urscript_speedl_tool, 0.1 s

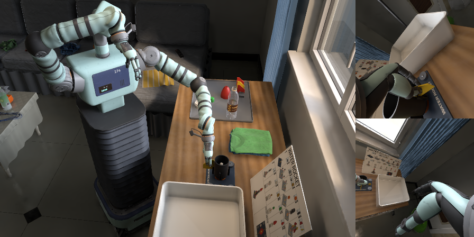R -185 599 1019, 0 100 0, 54 0 -84, 81, tips 13 -10 103, 18 89 104, 3 90 105. L 124 1134 1030, 7 100 2, -7 -1 100, 0, tips 11 -32 104, 17 -43 104, 4 -46 105. Base. Camera 1242, -1 63 77, 100 2 0

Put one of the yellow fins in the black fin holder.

speedl(in_tool([0.000, 0.000, 0.000, 0.00, 0.00, 0.00]), a=5) # right
rq_move(0) # right
set_thumb([0.000, 0.000, 0.000]) # right
set_index([0.000, 0.000, 0.000]) # right
set_middle([0.000, 0.000, 0.000]) # right
speedl(in_tool([0.013, -0.002, 0.056, 0.00, 0.00, 0.00]), a=5) # left
rq_move(255) # left
set_thumb([0.000, 0.000, 0.000]) # left
set_index([0.000, 0.000, 0.000]) # left
set_middle([0.000, 0.000, 0.000]) # left
set_base([0.000, 0.000, 0.00])
